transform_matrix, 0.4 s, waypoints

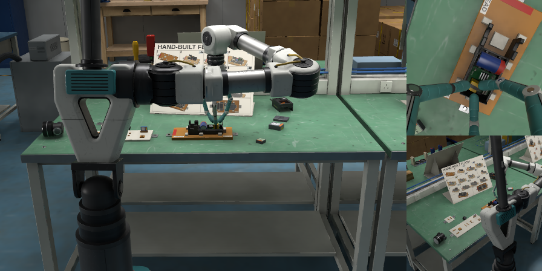R 369 -332 859, -1 0 -100, 100 -5 -1, 14, tips 0 -14 199, 12 7 199, -11 6 199. Base. Camera -1201 -416 1398, 93 8 -35, 8 -100 -2
matrix: 0.050 0.999 -0.007 0.369 0.999 -0.050 0.002 -0.332 0.002 -0.007 -1.000 0.859; gripper: 0.014; thumb: 0.000 -0.014 0.199; index: 0.012 0.007 0.199; middle: -0.011 0.006 0.199
base: 0.000 0.000 0.000

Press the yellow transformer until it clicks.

matrix: 0.036 0.999 -0.004 0.369 0.999 -0.036 -0.004 -0.333 -0.004 -0.004 -1.000 0.854; gripper: 0.003; thumb: 0.000 -0.009 0.199; index: 0.008 0.004 0.199; middle: -0.005 0.003 0.199
